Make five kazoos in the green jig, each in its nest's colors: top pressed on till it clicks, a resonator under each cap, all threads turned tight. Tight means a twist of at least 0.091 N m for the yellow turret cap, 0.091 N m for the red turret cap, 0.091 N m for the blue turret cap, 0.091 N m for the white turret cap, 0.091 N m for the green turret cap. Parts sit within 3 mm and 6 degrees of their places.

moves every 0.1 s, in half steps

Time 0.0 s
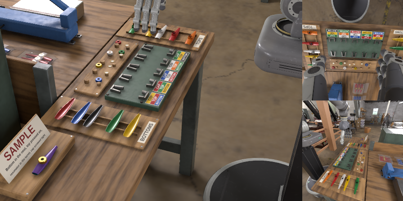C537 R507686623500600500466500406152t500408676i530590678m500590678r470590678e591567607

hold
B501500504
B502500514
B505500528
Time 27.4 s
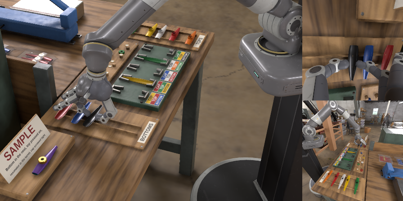C537 R456743549487599505408486536018t500478658i530621660m500519661r470625657e540611554

Rt500499499i500502498m500497498r500498502
Rt500499499i500499500r500494505
Ri500498501r500493506
Ri500499501r500494505
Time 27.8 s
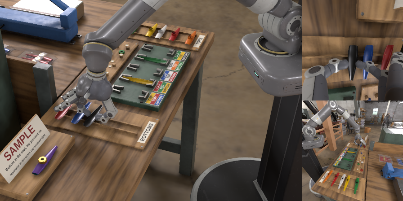C537 R456743549487599505408486536018t500478658i530618663m500518660r470621660e540611554

Ri500501499r500493505
Rt500501499
Ri500501499r500495503
Ri500497502r500497502
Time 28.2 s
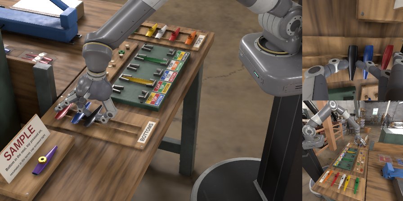C537 R456743549487599505408486536017t500477657i530617664m500518660r470613666e540611554

R500492500i500496503r500498502
R502482502e509492495
R507460513500494500500t500501500i500497502
R516444528502486500500r500499500
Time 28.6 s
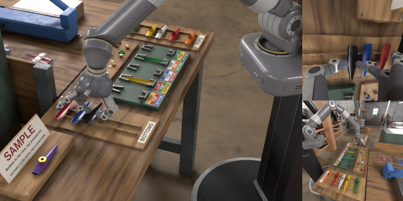C537 R457739550487599505407486535016t500478657i530613666m500517659r470611668e543608555

R532446563502474498500t500502500m500498500r500500499
R550458593500462498500i500498501r500499500
R560476610500456498500
R565492617502452498500m500497499
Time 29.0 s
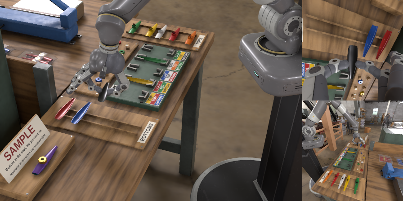C537 R467729569486599502401486509016t500478657i530610668m500518660r470610668e550595569

R565500619502450498500
R563500618502450498500
R561500618502452498500
R562500614502452498500
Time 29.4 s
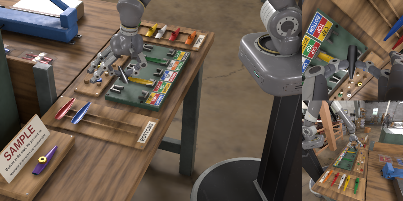C537 R481729595486599498405486471016t500478658i530610668m500517660r470610668e557588589

R560500610502452498500
R560500610502454498500
R560502610502456498500
R558504610502456500500
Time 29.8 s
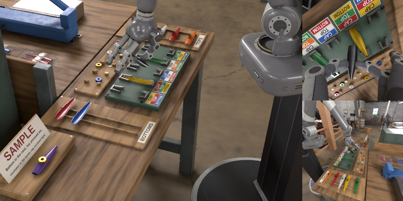C537 R493729616487599495419487442016t500478658i530610668m500517660r470610668e565585605

R558508610502454500500
R560512612502452500500
R558518610502454500500
R556520606502456500500
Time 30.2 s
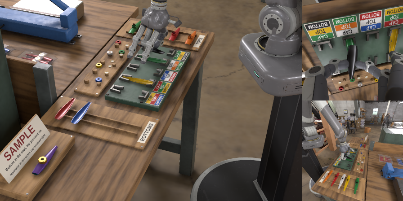C537 R506731641489599492445487417016t500478658i530610668m500517660r470610668e571587621

R546516585502466500500
R527510551502480500500
R512504523502490498500
R503500506500496498500
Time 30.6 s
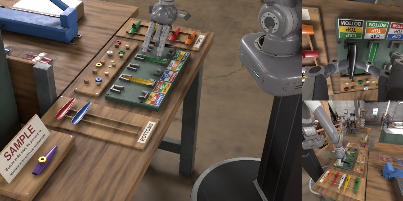C537 R514734656490599491465488407016t500478658i530610668m500517660r470610668e574589630

hold
R500500500
hold
hold
hold
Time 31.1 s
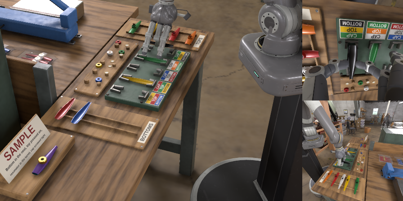C537 R515735657491599490466488407016t500478658i530610668m500517660r470610668e574590630

R500512500
R500524500
R498530500
R500530500
